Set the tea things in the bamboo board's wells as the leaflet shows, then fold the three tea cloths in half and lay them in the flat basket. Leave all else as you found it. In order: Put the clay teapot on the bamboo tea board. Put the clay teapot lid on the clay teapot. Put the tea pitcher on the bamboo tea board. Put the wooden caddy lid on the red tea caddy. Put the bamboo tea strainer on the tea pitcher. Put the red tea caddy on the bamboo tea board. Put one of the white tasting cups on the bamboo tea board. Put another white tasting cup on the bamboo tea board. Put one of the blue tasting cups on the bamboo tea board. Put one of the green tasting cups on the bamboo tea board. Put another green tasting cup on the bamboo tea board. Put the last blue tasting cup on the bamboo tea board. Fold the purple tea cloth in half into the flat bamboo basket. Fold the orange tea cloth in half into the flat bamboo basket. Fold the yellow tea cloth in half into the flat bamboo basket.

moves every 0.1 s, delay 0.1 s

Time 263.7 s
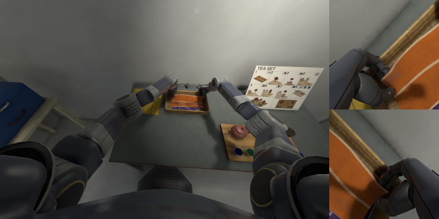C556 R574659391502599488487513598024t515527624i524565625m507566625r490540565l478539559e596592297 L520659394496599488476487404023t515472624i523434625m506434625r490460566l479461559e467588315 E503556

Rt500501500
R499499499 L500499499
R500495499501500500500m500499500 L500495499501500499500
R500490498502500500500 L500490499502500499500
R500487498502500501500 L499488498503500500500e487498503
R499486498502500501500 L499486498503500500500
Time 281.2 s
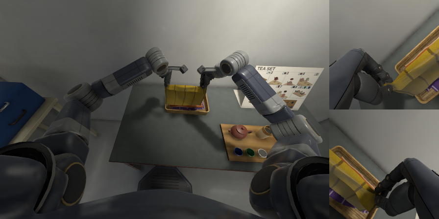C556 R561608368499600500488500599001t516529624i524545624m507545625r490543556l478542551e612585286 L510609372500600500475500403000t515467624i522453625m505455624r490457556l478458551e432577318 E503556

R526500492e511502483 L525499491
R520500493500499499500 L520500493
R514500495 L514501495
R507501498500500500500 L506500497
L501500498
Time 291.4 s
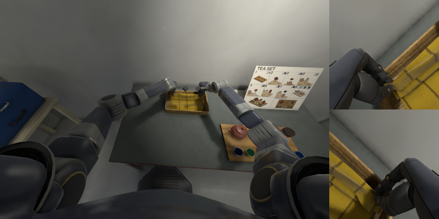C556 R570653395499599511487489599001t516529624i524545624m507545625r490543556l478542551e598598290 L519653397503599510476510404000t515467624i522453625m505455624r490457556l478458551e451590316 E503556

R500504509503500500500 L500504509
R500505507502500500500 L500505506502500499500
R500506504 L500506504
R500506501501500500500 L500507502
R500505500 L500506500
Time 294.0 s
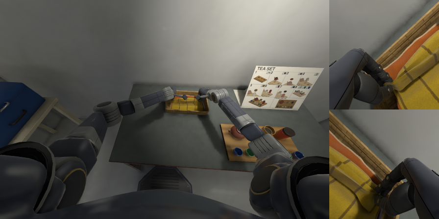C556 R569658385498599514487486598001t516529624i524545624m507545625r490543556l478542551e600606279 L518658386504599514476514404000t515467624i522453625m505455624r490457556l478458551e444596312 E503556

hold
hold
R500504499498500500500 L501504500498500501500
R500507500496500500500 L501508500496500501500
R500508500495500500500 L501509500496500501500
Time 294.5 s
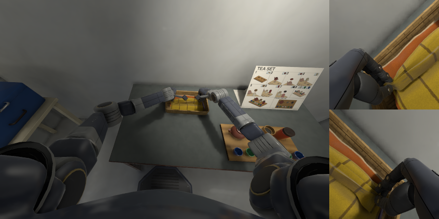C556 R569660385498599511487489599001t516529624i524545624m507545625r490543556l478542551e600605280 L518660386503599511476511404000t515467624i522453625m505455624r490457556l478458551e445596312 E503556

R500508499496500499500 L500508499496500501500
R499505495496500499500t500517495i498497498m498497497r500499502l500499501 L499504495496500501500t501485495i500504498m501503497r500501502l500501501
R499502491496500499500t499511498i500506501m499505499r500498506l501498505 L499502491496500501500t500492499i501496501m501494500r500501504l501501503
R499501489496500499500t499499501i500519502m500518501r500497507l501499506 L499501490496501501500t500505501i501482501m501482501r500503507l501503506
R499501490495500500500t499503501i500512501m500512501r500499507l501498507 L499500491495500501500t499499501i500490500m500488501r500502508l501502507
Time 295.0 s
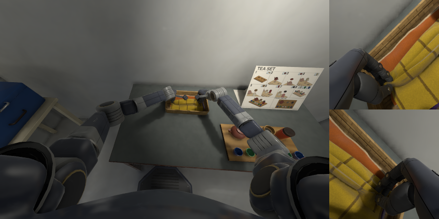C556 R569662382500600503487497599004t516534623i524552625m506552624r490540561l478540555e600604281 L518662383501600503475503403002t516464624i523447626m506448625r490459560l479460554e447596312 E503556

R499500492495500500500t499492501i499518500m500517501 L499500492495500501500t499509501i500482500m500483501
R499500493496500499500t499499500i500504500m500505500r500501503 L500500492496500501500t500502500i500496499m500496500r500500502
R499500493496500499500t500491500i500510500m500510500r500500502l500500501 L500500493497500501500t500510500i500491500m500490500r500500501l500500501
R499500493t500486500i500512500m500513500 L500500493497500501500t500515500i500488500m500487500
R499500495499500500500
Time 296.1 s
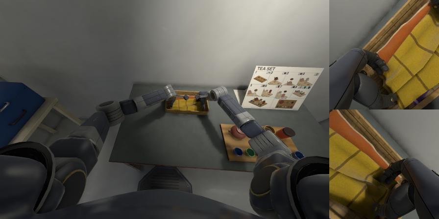C556 R569662377501600495487505599048t515515625i524578625m506579625r490540566l479539559e601604281 L518662378499600495475495403048t515485625i524422626m506422625r490460566l479461559e447596313 E503556

R500488500 L499501496504500499500i500502500m500502500
R500483500502500500500e506494500 L499502496504500499500t501488498i500505499m500505499r500500498l500500498e494501499
R500481501503500501500 L500504497503500499500t500495500i500505500m500505500r500500501l501500500
R501480500503500501500 Lt500496500r500500501l500500501
R502479499 Lt499499500i500504500m500504500
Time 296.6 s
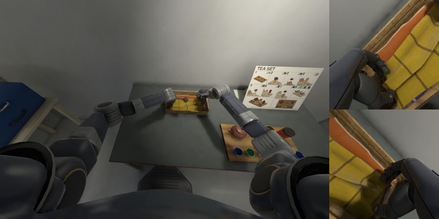C556 R569654378500600499487501599048t515515625i524578625m506579625r490540566l479539559e603602280 L518663377500600500475500403033t515476624i524428625m506428625r490460565l479461559e444597312 E503556

R503477498501500500500 Lt500497500i500505500m500505500
R504476497 Lt500497500i500505500m500505500
R505476497 Lt500497500i500505500m500505500
R505477497e509489501 Lt500497500i500505500m500505500
R503482496 Lt500497500i500505500m500505500
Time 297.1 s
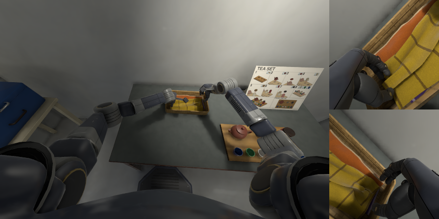C556 R571643378500600500487500599048t515515625i524578625m506579625r490540566l479539559e606599280 L518663377500600500475500403024t515473624i524435625m506434625r490460566l478461560e444597312 E503556

R502487497 Lt500497500i500505500m500505500
R501493498 Lt500496500i500505500m500505500
R500498499 Lt500496500i500505500m500505500
Lt500496500i500505500m500505500
Lt500496500i500506500m500505500
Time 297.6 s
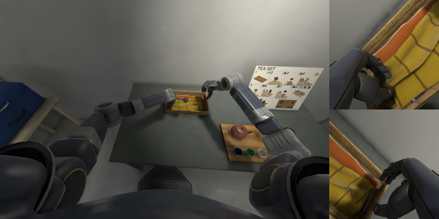C556 R572636377500600500487500599048t515515625i524578625m506579625r490540566l479539559e608596280 L518663377500600500475500403010t515468624i524443626m506442625r490460566l478461560e444597312 E503556

Lt500496500i500506500m500505500
Lt500496500i500506499m500505500
Lt500496500i500506499m500505500
Lt499495500i500505499m500505500
Lt500495500m500505499
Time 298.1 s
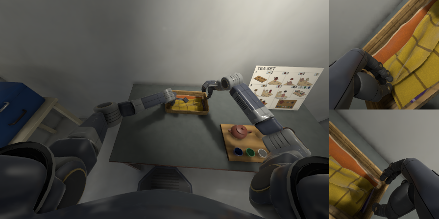C556 R572636377500600500487500599048t515515625i524578625m506579625r490540566l479539559e608596280 L518663377500600500475500403000t515463625i524450625m506449626r490460566l478461560e444597312 E503556

Lt500494500
Lt500493500
Lt500493499
Lt501492498i499502499m500502499
Lt502486495i498506498m499507497r500500498l501500498
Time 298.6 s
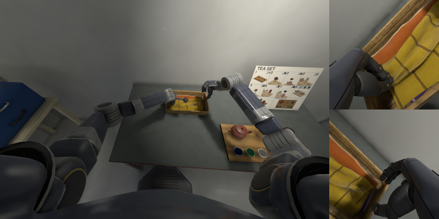C556 R572636377500600500487500599048t515515625i524578625m506579625r490540566l479539559e608596280 L518663377500600500475500403000t514459626i524453625m506452626r490460566l478461560e444597312 E503556

Lt503479491i496509496m499510495r500500497
Lt503477490i496509496m499511494l501499497
Lr500500497l501500497
Li496511495r500500497l501500497
Lr500500497l500500498
Lm500510494r500500497l500500498
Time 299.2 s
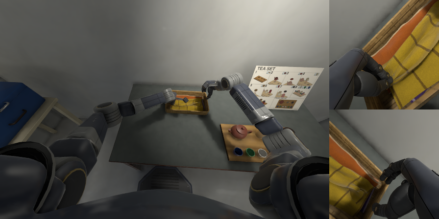C556 R572636377500600500487500599048t515515625i524578625m506579625r490540566l479539559e608596280 L518663377500600500475500403000t514456624i523453625m505454625r490460562l479461555e444597312 E503556

L500498500l500500498
L500495500r500499497l500499498
L500493501l500499498
L500493501
L500492501r500499498l500499499
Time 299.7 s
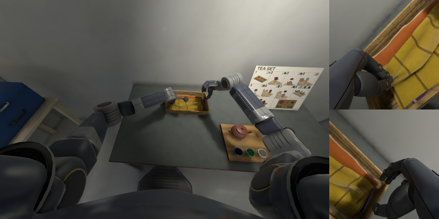C556 R572636377500600500487500599048t515515625i524578625m506579625r490540566l479539559e608596280 L518661378500600500475500403000t515456624i523452625m507454625r490459558l479460552e444596312 E503556

L500490501l500499499
L501487502r499499499l500499499
L501485502t500501500i500499500m500496500r499499500l500499500
L501484502i500498500r500500504l501501503
L500484502i500499500r500501506l501502505
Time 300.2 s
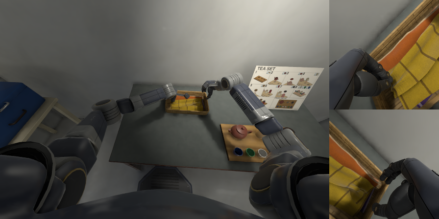C556 R572636377500600500487500599048t515515625i524578625m506579625r490540566l479539559e608596280 L519654379500600500475500403000t516457625i524450626m507452625r490458557l478458551e444593314 E503556

L501484502t500491497i499505498m499503498r500501504l501501503
L501484502t500493497i499504498m499503498r500499497l500499498
L501486502t500498499i500502499m499500500r500499497l500499498e500490505
L500489502r500500499l501500500
L499494500t501498499r500500502l500501502
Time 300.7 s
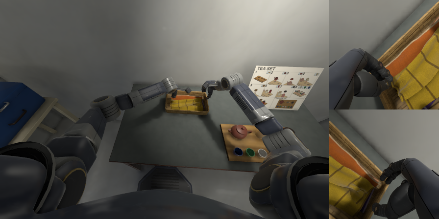C556 R572636377500600500487500599048t515515625i524578625m506579625r490540566l479539559e608596280 L519646381500600500475500403000t515456624i524449625m505451625r490458558l478459553e443589316 E503556

Lr500500502
L500500499l500500501
Lt500498499
Rt500504500i500496500m500496500
R499504501t500506500i500495500m500495500 Lt500500499i499500500m500498500r500501501l501500501
R498509504500499500500i500495500m500495500 Lt500504500i500497500m500495500r500500502l500500502
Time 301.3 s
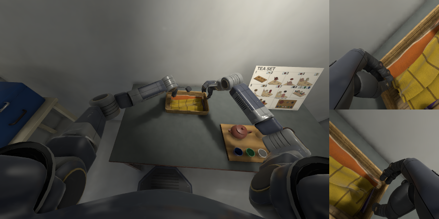C556 R572637377500600500487500599045t515517625i524576626m506577625r490540566l479539559e608596280 L519645381500600500475500403000t516456623i525449625m505450625r490458561l478460555e443589316 E503556

R497513506t500505500i500495500m500495500 Lt500507500i501494500m500493500r500499503
R496514506t500504500i500495500m500495500 L499501500t500507501i501495500m500494501r500499503l500500502
R496515506t500504500i500495500m500495500 L500504501i500497501r500500502l500500502
R497515506501499500500t500505500i500494500m500495500 L500508502500501500500i499499500m501499500
R497514506t500505500i500495500m500495500 L500512504r500501501
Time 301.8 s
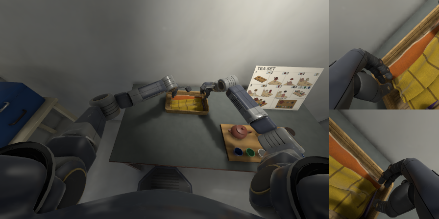C556 R571644380500600500486500599030t515524625i524568626m506569625r490540566l479539559e605598283 L519646381500600500475500403005t515463624i525443626m505443626r490458564l478460558e444590316 E503556

R497514506t500505500i500494500m500495500 L500513505l500501501
R496514506500499500500t500505500i500494500m500495500 L500513504500501500500t500499500r500501501
R496515506t500505500i500494500m500495500 L500513504r500501501l501501501
R496514506t500505500i500494500m500495500 L500513505500501500500
R497514506t500505500m500495500 L500513505
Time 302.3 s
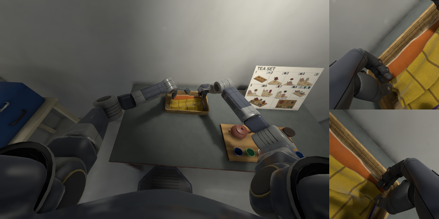C556 R569652384499600500484500599014t515532625i524559626m506561626r490540566l479539559e601600286 L519653384500600500473500404005t515463624i524443625m506443625r490460566l479461560e447591315 E503556

R498513505t500501500i500499500m500499500e496499506 L500513504501501500500
R498512503500499500500t500507498i499497499m500497499r500500499 L500512503
R499509502t500503500i500500499m500499500r500501500 L500510502
R499508501t500505499i500498499m500497499r500500499 L500508500
R499508499t501509497i499496499m500495498r500500497l500500498 L500508499
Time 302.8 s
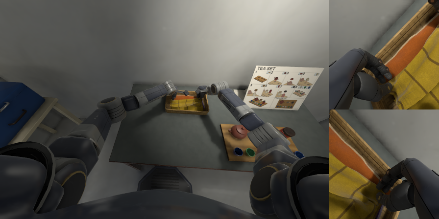C556 R568658387499600500483500599003t515538624i523555625m506557625r490540566l479539559e599600288 L520659386500600500472500404004t515463624i524443625m506443625r490460566l479461560e450593314 E503556

R499508499t500499500i500501501m500500501r500500501l501500500 L500507499
R500508499m500502501r500500501l500500501 L499507500
R500507499t499495502 L499507500
R500507499m500501500 L500507499
R499507499 L500506499
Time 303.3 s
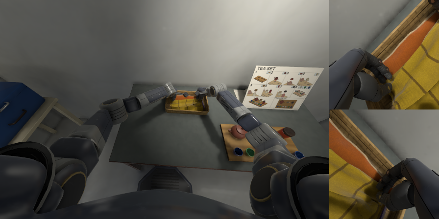C556 R568662387499600500483500599004t515538624i523556626m506557625r490540566l478539560e598601287 L520662387500600500472500404004t515463624i524443625m506443625r490460566l479461560e451594314 E503556

L500504499
hold
hold
hold
R500503499 L499502499
R500504499t500497500i500504500m500503500 L499503499t500504500i499496500m500497500
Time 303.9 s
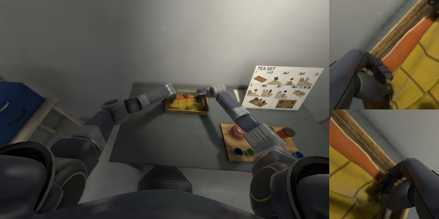C556 R568663387499600500483500599004t515537625i523556626m506557625r490540566l478539560e597602287 L520664387500600500472500404004t515463624i524443625m506443625r490460566l479461560e452595314 E503556

R500503497t500496500m500504500 L499503498
R500501496t500497500 L499501496t500505500i500496500m500496500
R501501495t500494500i500506500m500507500 L498500495t500506500i500495500m500495500e495498501
R500500494t500497500i500503500m500503500 L498500494m500495500
R500500494t500492500i500508500m500507500 L498500495499500500500t500507500i500493500m500493500
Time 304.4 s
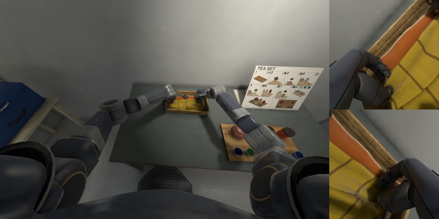C556 R568664385499600500483500599017t515531625i523563626m506564625r490540566l478539560e598603286 L519664385500600501472500404018t515470624i524437625m506437625r490460566l479461560e450594313 E503556

R501500495500500499500t500497500i500503500m500502500 L499501495t500504500i500496500m500496500
R501500495499500499500t500491500i500508500m500508500 L499500495499500500500t500507500i500493500m500493500
R500500495t500497500i500502500m500502500 L498500495t500504500i500496500m500496500
R500500495499500500500t500491500i500509500m500509500 L498500495t500508500i500492500m500492500
R500500495 L498501495
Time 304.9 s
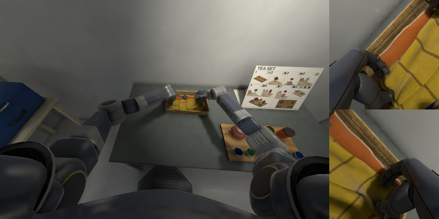C556 R569664383500600499483501599031t515524625i523570626m506570625r490540566l478539560e599603284 L519664383500600499472499404033t515477624i524429625m506429625r490460566l479461560e449595313 E503556

hold
R500501498t501496500
Rt500498500
Rt500499500
hold
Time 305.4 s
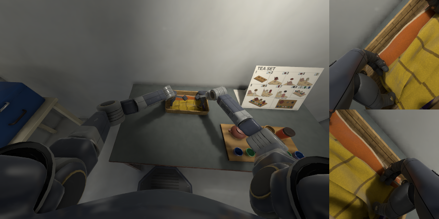C556 R569664382500600498483502599044t515517625i523576626m506576625r490540566l478539560e599603284 L518664382500600499472499404043t515482624i524424625m506424625r490460566l479461560e448595313 E503556

L500500499
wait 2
R499500501501500500500t500502500i500498500m500498500 L500500500t500499500i500501500m500501500
R499500502t500506500i500494500m500495500 L500501501t500495500i500505500m500505500
R499501502501500500500m500495500 L500501502501500500500
R499501502t500505500i500494500m500495500 L501501502i500505500m500505500
R499501502501500500500t500505500i500494500m500495500 L501501502501500499500t500497500i500504500m500505500
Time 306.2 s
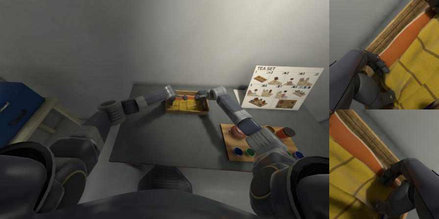C556 R568664383500600499483501599033t515523625i523570626m506571625r490540566l478539560e598603284 L519665383500600500472500404034t515478624i524429625m506429625r490460566l479461560e449595313 E503556

R500501502502500501500t500505500i500494500m500495500 L500501502502500499500t500497500i500504500m500505500
R500501502t500505500i500494500m500495500 L500501502i500504500m500505500
R499501502501500500500t500505500i500494500m500495500 L501501502t500497500i500504500m500505500
R499500502t500505500i500494500m500495500 L501501502t500497500i500504500m500505500
R499500502t500505500i500494500m500495500 L500501502t500497500i500505500m500505500
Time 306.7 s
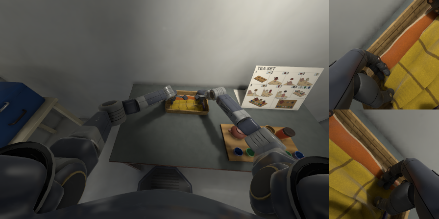C556 R568665385499600501483498599017t515530625i524561626m506563625r490540566l478539560e598604285 L519665385500600501472501404023t515474624i524435625m506437625r490460566l479461560e450595313 E503556

R499500502t500505500i500494500m500495500 L500500502t500496500i500505500m500505500
R499501502t500506500i500494500m500495500 L501500502t500496500i500505500m500505500
R499501502t500506500i500493500m500495500 L501500502t500496500i500505500m500505500
R499500503t500506500i500493499m500495500 L500500502t500496500i500505500m500505500
R499500503t500506500i500493499m500494500 L500501502t500496500i500505500m500505500
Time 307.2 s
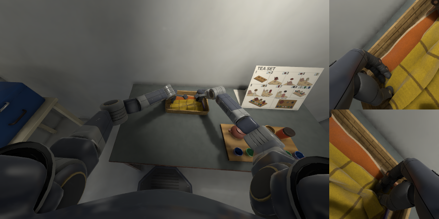C556 R568665386499600501483499599000t515538625i524551626m506555626r490540566l478539560e597603286 L519665386500600501472501404010t515469624i524443625m506444625r490460566l479461560e451595313 E503556

R499500502t500506500m500494500 L501501502t500496500i500505500m500505500
Rt500507499m500494499 Lt500496500i500505500m500505500
Rt500507499m500495499 Lt500496500i500506500m500505500
Rt501510496i498495498m499496498r500500499l501500499 Lt500495500i500506499m500505500
Rt502518493i497491497m499492496r500500497l501500497 Lt500495500i500505499
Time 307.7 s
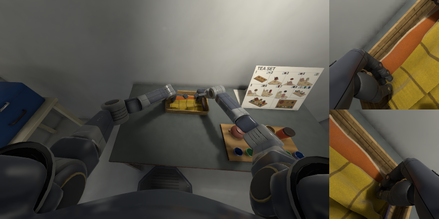C556 R568664387500600501483498599000t515541626i524548625m507550626r490540566l479539560e597603287 L520665387500600501472501404000t515464625i524450626m506451626r490460566l479461560e452594314 E503556

Rt503525489i496489495m498489494 Lt500494500
Rt503524490r500500497l501500497
Rr500500497l501500497 Lt500489496i498505498m499506496r500500499l500500499
Rm503494496r500500497 Lt501480493i496509496m498510494r500500497l500500497
Rr500500497l500500498 Lt502474489i495512495m498513492
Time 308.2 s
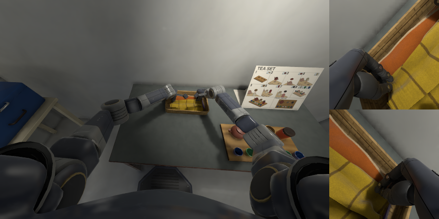C556 R568664387499600502483498599000t515549623i525547625m504546624r490540561l480539555e597603287 L520665387500600501472501404000t515463625i524452625m506452626r490460565l479461559e452594314 E503556

Rm501494496r500500497l500500498 Lr500500497l501500497
Rl500500498 Lr500500497l501499497
Rr500501498l500501498 Lr500500497
Rt502515493m501493496 Li498512495r500500497l500500498
Rl500501499 Lr500500497l500500498
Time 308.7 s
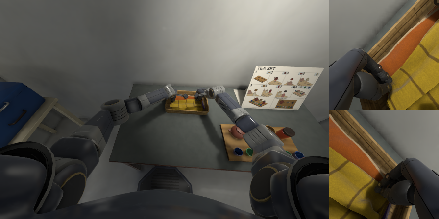C556 R568664387499600502483498599000t515551622i525547625m504546624r491541558l479540552e597603287 L520665387500600501472501404000t515463625i522452625m506453626r491460560l479460554e452594314 E503556

Rr499501499l500501499 Ll500500498
Rl500501499 Lr500499498l500499498
Rr499501499l500501499
Rr500502499 Lr499499499l500499499
Lr499499499l500499499
hold
Lr500499499
Lr500498499
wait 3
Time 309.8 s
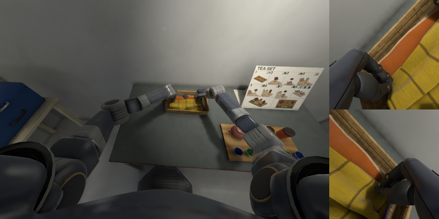C556 R568664387500600502483498599000t517551622i525547625m506546624r490543556l478542551e597603287 L520665387500600501472501404000t515463625i523452625m506453626r490457556l478459551e452594314 E503556

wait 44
R500497499 L499497499
R500492499499500500500 L499495499
R501489499e505492503 L500493499
R501487498 L500493498
R501486497 L500493499
R501484496 L500493499
